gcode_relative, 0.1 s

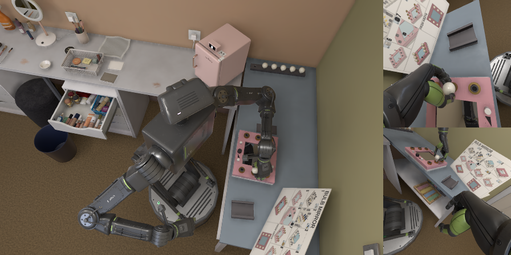R 236 -244 119, -18 20 -96, 65 76 3, 26, tips 15 18 124, 15 75 126, 6 43 74, -10 40 66, -21 39 59. L 357 190 86, -30 20 -93, -78 51 36, 28, tips 16 -24 124, 23 -67 125, 6 -68 125, -10 -40 62, -21 -40 56. Base. Camera 406 -414 1441, -31 38 -87, 78 62 0

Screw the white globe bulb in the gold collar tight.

T1 G91 G1 X0.0 Y0.0 Z0.0 A0.0 B0.0 C0.0 S26.2
T2 G91 G1 X-1.0 Y-0.6 Z-0.5 A0.1 B0.1 C-12.2 S13.4
T2 M100 (thumb) 0.0 -1.9 -0.9
T2 M100 (index) -0.3 1.1 -0.1
T2 M100 (middle) -0.3 1.7 -0.7
T2 M100 (ring) 0.1 0.1 -1.4
T2 M100 (little) -0.7 -0.1 -1.2
